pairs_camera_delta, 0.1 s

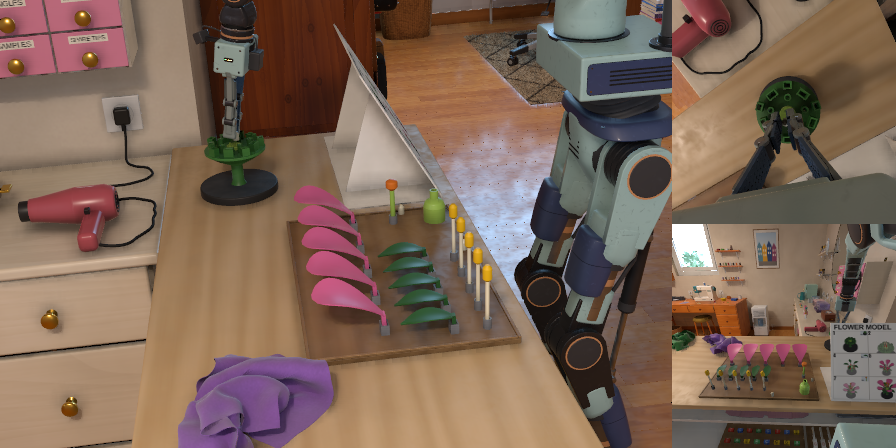R -208 -194 1869, -11 88 46, 20 -43 88, 11. Base. Camera 1527, -7 -90 -42

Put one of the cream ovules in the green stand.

position x=+0 y=+4 z=+3 grip=-4 | base forward=+0 left=+0 turn_left=+0.0
